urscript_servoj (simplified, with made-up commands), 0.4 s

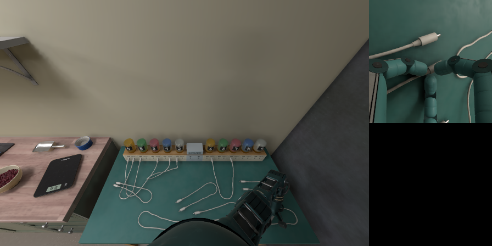R joints 38 42 35 -30 -97 -116, 365 -265 6, -35 45 -82, 42 86 29, 13, tips 0 -14 136, 13 8 137, -13 7 135. Torso joints 720. Base. Head 17 43. Camera 109 25 801, 70 22 -68, 30 -96 0
servoj([0.6614, 0.7382, 0.6165, -0.5225, -1.6930, -2.0196])
rq_move(233)
set_thumb([0.000, -0.014, 0.136])
set_index([0.013, 0.008, 0.137])
set_middle([-0.013, 0.007, 0.135])
set_torso([0.720])
set_base([0.000, 0.000, 0.0000])
set_head([0.3000, 0.7480])

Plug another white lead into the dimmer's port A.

servoj([0.6622, 0.7474, 0.5795, -0.5223, -1.6787, -2.0099])
rq_move(255)
set_thumb([0.000, -0.009, 0.135])
set_index([0.006, 0.003, 0.135])
set_middle([-0.007, 0.005, 0.135])
set_base([0.000, 0.000, -0.0001])
set_head([0.2977, 0.7480])
